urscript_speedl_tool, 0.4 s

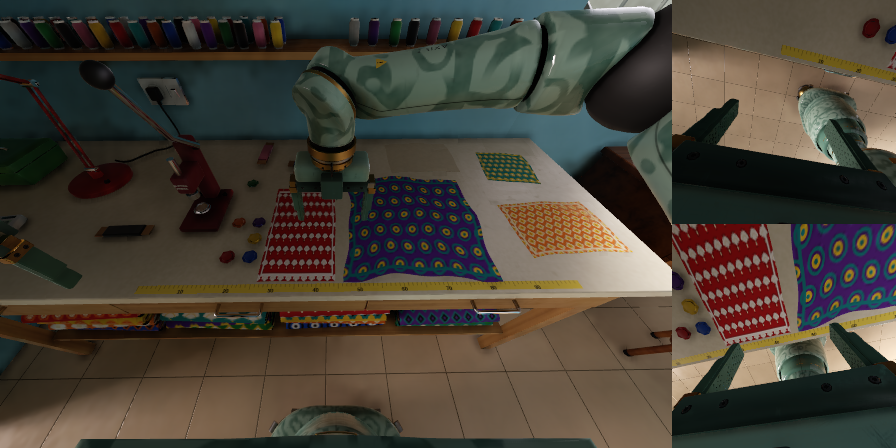R -6 315 292, 0 100 0, 100 0 0, 110. L -422 278 138, 0 100 0, 100 0 0, 110. Base. Head 0 50. Camera 619, 0 77 64, 100 0 0

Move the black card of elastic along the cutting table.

speedl(in_tool([0.000, 0.000, 0.000, 0.00, 0.00, 0.00]), a=5) # right
rq_move(0) # right
speedl(in_tool([0.000, 0.000, 0.000, 0.00, 0.00, 0.00]), a=5) # left
rq_move(0) # left
set_base([0.086, 0.074, 0.001])
set_head([0.00, 0.00])
